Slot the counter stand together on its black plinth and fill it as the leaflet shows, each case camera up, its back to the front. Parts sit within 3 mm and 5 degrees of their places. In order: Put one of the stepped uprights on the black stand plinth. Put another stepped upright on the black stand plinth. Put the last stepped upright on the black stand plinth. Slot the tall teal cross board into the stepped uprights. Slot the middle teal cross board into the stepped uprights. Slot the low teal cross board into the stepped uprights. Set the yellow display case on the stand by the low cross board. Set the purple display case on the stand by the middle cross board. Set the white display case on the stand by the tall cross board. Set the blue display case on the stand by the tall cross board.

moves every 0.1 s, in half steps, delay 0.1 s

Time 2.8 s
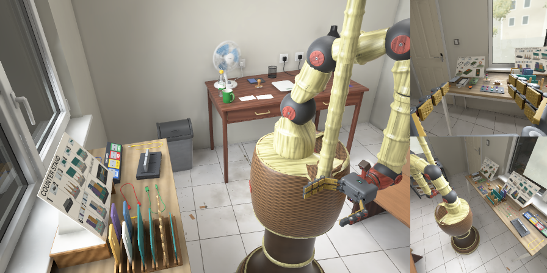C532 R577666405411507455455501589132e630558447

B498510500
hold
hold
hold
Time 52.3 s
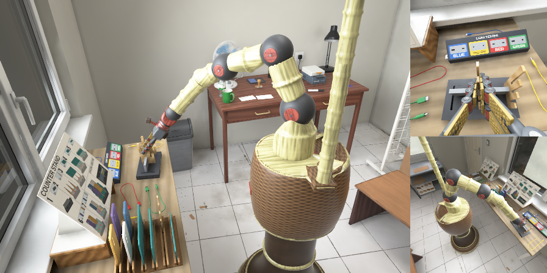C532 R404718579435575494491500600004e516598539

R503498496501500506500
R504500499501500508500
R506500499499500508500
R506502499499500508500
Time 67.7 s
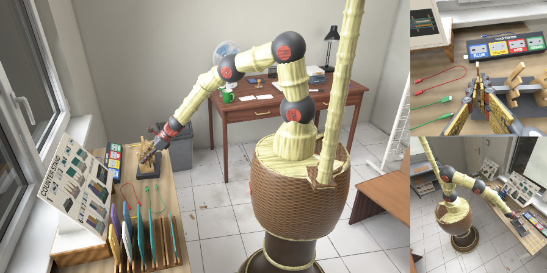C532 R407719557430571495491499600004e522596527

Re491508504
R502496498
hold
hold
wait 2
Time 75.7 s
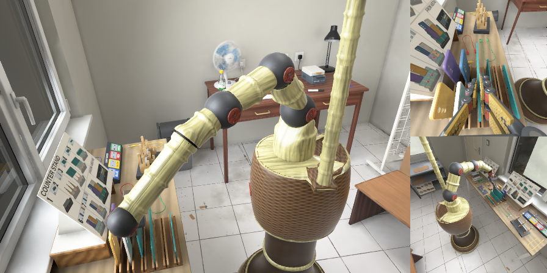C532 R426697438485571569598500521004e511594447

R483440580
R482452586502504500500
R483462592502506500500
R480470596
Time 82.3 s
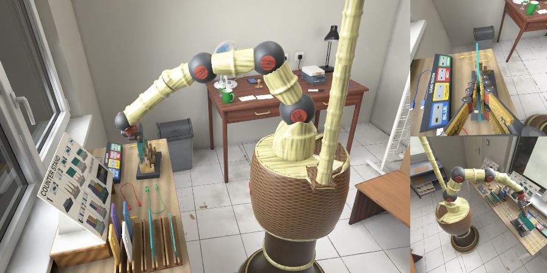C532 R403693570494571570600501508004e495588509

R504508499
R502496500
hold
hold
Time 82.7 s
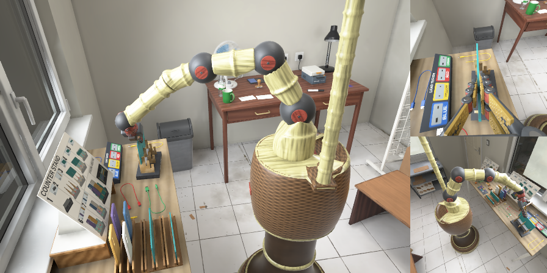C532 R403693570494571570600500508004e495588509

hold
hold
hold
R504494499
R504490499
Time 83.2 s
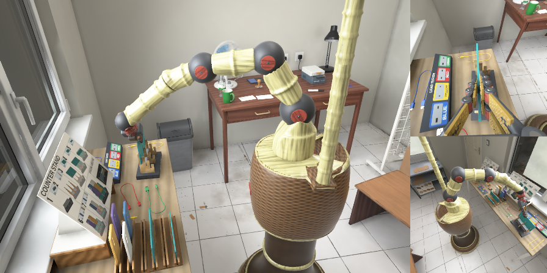C532 R403693570494571570600501508004e496588508

hold
hold
hold
hold
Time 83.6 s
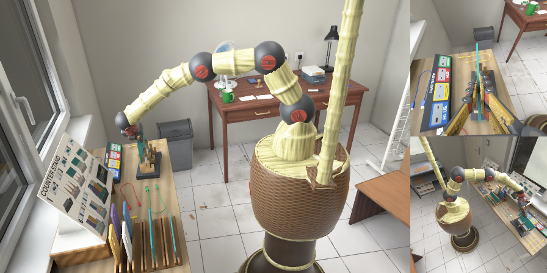C532 R403692570494571570600500508004e496587508

hold
R502498500
R502500502
R504502503
R504502501
R504502501
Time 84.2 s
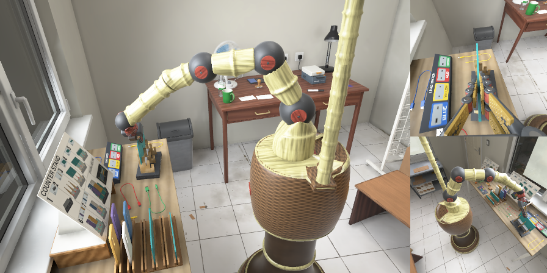C532 R403693570494571570600500508004e496588509

R502500500
R502502500
R502502498
R502502498
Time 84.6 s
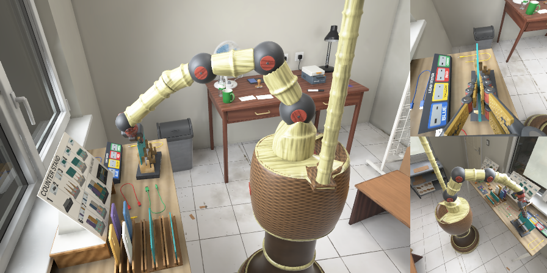C532 R403695570494571570600500508004e495589509

R502502498
R502504500
R502506500
R502506500
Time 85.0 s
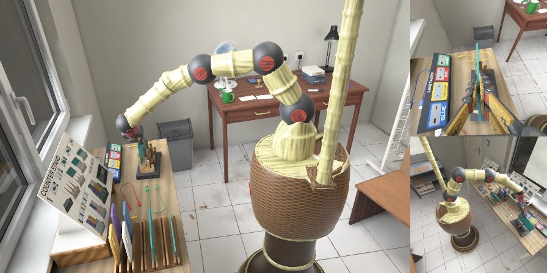C532 R403696570494571571600500508004e495590509

R502506498
R502506498
R502504498
hold
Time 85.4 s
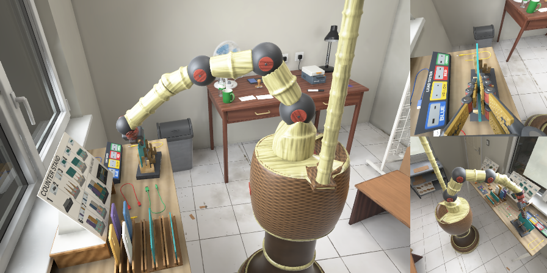C532 R403698570494571571600500508004e494591509

R504498501
hold
hold
hold
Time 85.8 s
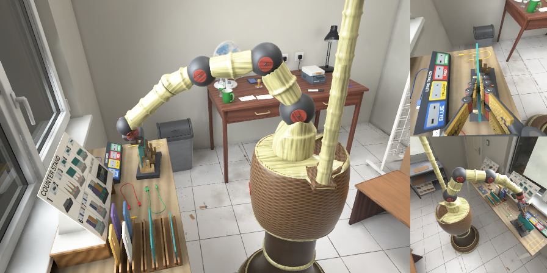C532 R403699570494571570600500508004e494591509

R502510498
R502524498
R502532500
R502528500
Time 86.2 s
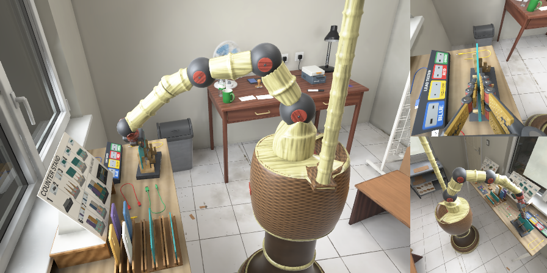C532 R403703570494571571600500508004e493594509

R504522501
R504516501502498500500
R502510500
R502508500
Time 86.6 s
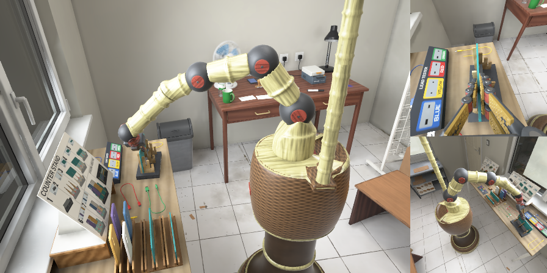C532 R403708570494571571600500509004e492597509

hold
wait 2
R504498503500500500510
hold
hold
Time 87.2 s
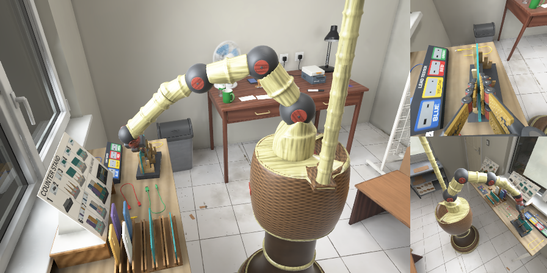C532 R403709570494570571600500509004e492598509

hold
R502498500
hold
hold
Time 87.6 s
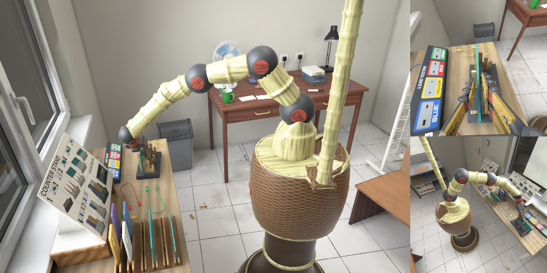C532 R403709570494570571600500509016e492598509

hold
R504476480
R507456461500500500503
R507438448
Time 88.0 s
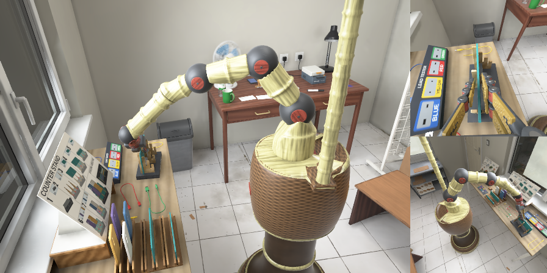C532 R403706567493570571600500509016e493594507

R510436443
R513448431496500499500
R521470418494500499503
R527490407492498499500
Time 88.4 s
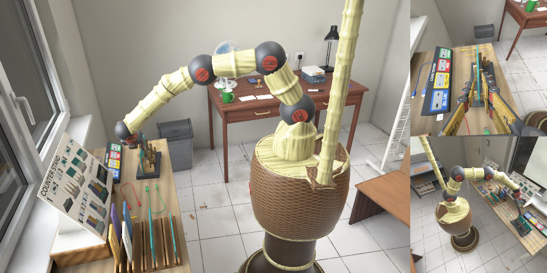C532 R405696554493571570600501509019e497585500

R528502401490498498500
R531506400491498496500
R530508402492498497500
R528510401492498499500
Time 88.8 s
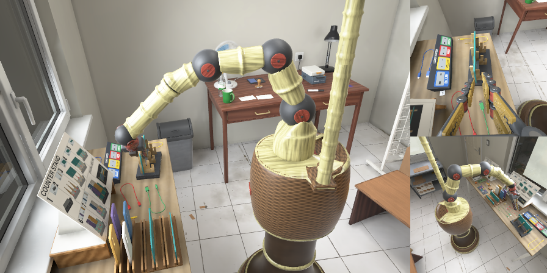C532 R411696533493575565599500512019e501580491

R530512402490498498500
R530512402490498498500
R530512402490498498500
R530512402490496498500
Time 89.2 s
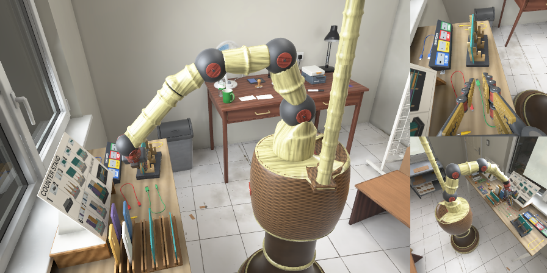C532 R417699511492579561599500514019e504578482

R528510401490496498500
R530512402490498498500
R528512401490498498500
R530512402491498496500
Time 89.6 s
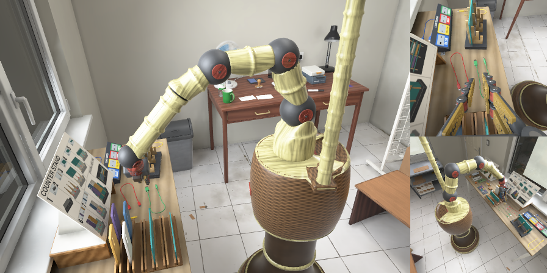C532 R422702490491582556599500516019e506577473

R530510402491498496500
R528510401490498498500
R528510401490496498500
R530512402490496498500
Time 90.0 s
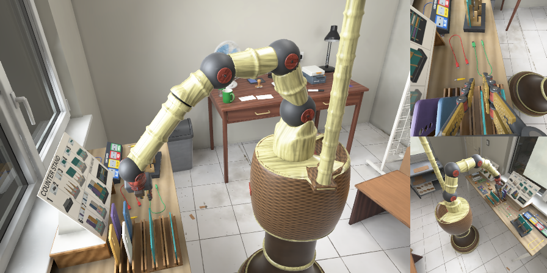C532 R428705468491586551598500518019e508578464

R530512402490498498500
R530510404490498498500
R527508407490498498500
R522508423490498498500
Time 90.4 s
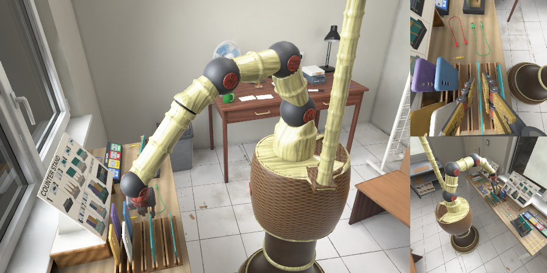C532 R434708447491589545598500520019e511579455

R517506442492498499500
R511502463
R508500481
R505498493
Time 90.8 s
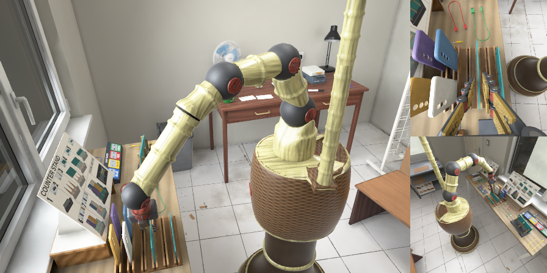C532 R437709435491590542598500521019e511580451

hold
hold
Re509528508
Re509528508
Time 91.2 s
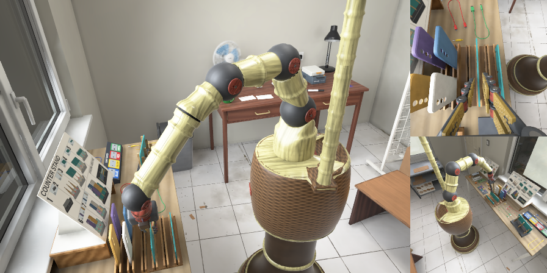C532 R437709435491590542598500521019e512581452

hold
hold
R498512512
R498528522
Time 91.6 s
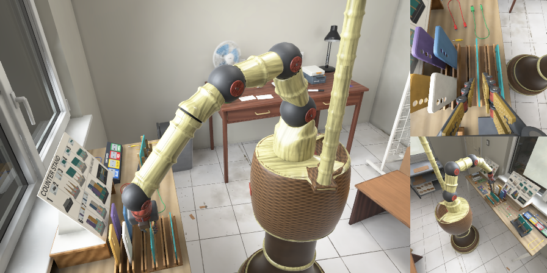C532 R437710435491591542598500521019e512583452

R497532526
R498524520498500502500
R499516516
R500508510
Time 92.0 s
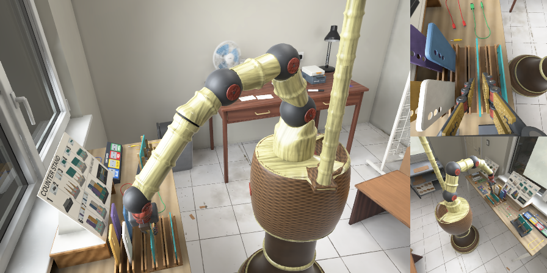C532 R436717439491591541598500521019e510586454

hold
hold
R502496502500498500481
hold
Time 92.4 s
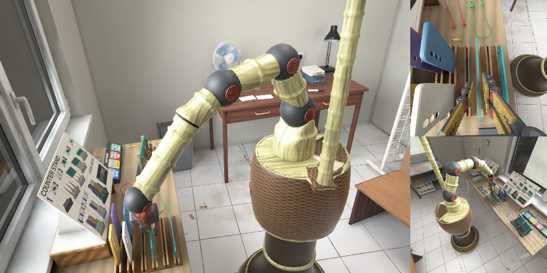C532 R436717440491591541598500521019e510586454

R504496503500500500500
hold
hold
hold
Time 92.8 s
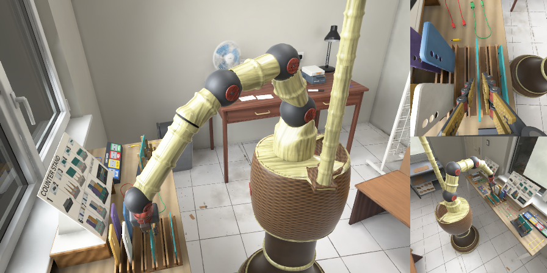C532 R436717440491591541598500522013e510586454

hold
hold
hold
hold
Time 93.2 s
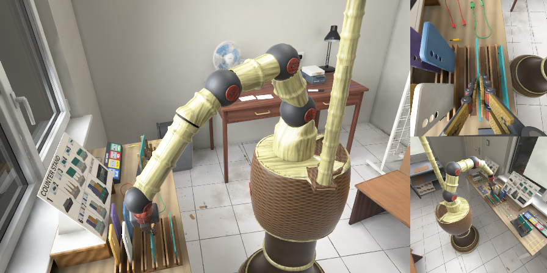C532 R436718440491591541598500522004e510586454

hold
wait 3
R501496504
hold
hold
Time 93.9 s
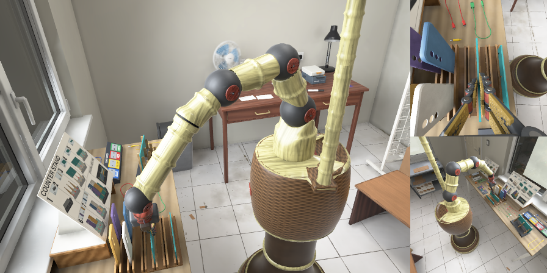C532 R436718440491591541598500522004e510586454

hold
R502470500
R502440502
R500414510
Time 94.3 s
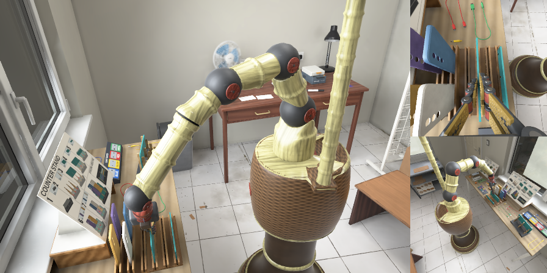C532 R436712440491591541598500522004e512582455

R498406524
R492408545500502500500
R485420568500504500500
R480440586
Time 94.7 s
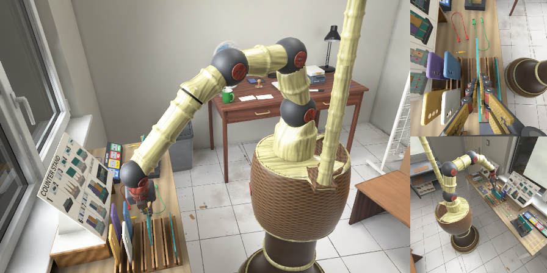C532 R434694449491591540598501521004e516570462

R476454595502504498500
R478470600502504500500
R477480602502504500500
R479488606502504500500
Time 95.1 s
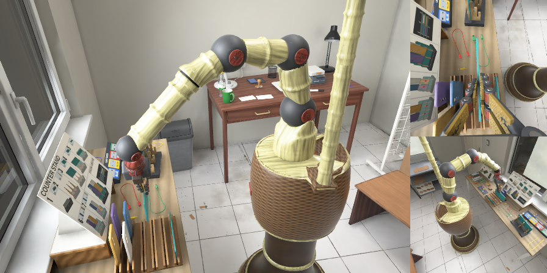C532 R429687470492591541598500518004e516565473

R477490606502504500500
R477490604502504502500
R477490604502504502500
R477490606
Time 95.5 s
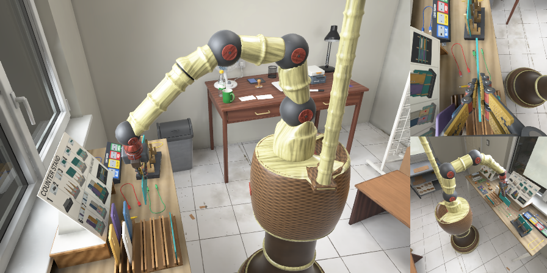C532 R423686492493591541599500515004e513564482

R477492606500504500500
R477492604
R477492604502504502500
R477492604502504502500
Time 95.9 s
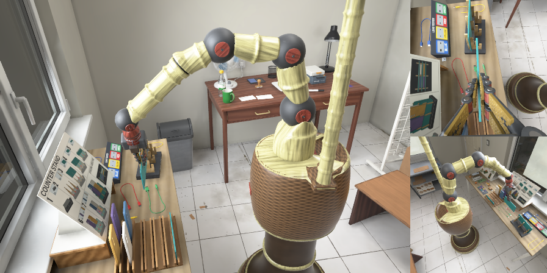C532 R418685515495591541599500513004e510565492

R477490604
R477492604502502500500
R478492600502504502500
R483492582
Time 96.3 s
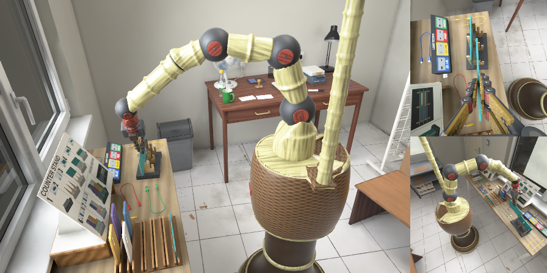C532 R413684537495591541599500510004e506567502

R487492563
R493492539502502500500
R498496522
R500496510
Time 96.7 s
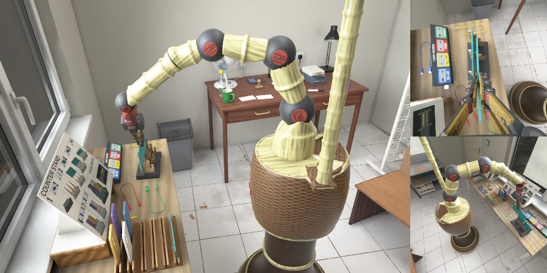C532 R410684547496591542600500509004e504568506

hold
hold
R502496498
hold
hold
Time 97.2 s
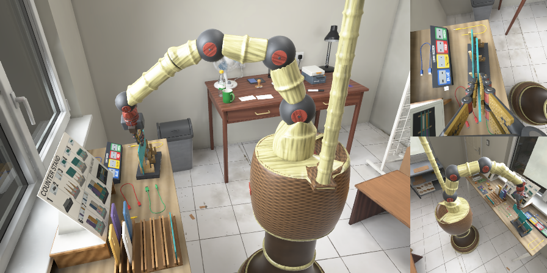C532 R410684547496591542600501509004e504568506

hold
R502496498
hold
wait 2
R500498522
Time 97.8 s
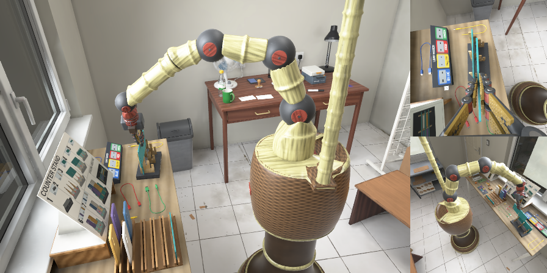C532 R410684547496591542600501509004e504568506

R498498546
R498498569500500502500
R498498579
R497498581
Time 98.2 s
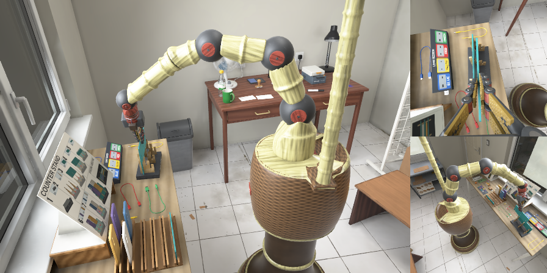C532 R409684557495591542600501509004e503569512

R495496574500500502500
R498500555
R500506535
R501506516
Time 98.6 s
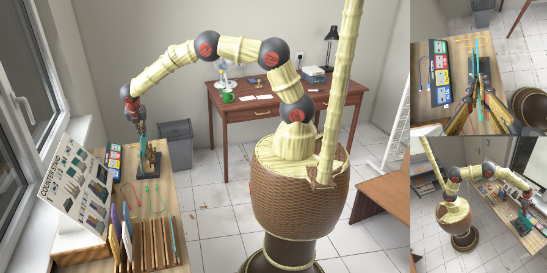C532 R408685572495591541600502509004e501572519

R501504504
R502500498
hold
R502496498e507532497
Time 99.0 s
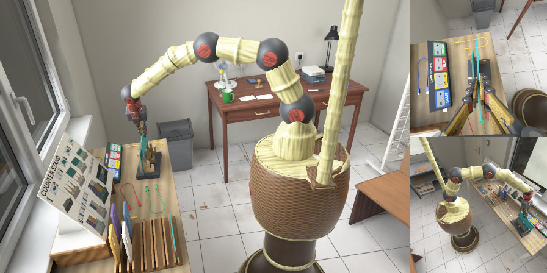C532 R408686573495591542600502509004e501573519

Re507532497
Re502526498
hold
hold
